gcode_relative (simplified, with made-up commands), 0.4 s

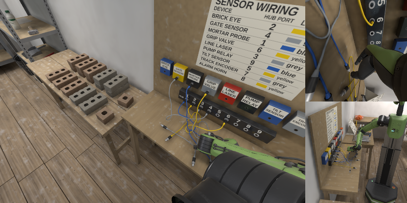R 128 -533 874, -68 -24 -69, 28 -96 6, 15, tips 15 26 124, 15 68 126, 7 43 74, -10 40 66. Base. Head -34 46. Camera 117 -46 1555, 58 -39 -72, -56 -83 0

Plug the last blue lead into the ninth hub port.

G91 G1 X-8.7 Y-15.5 Z-26.1 A1.1 B-0.6 C-0.8 S14.8
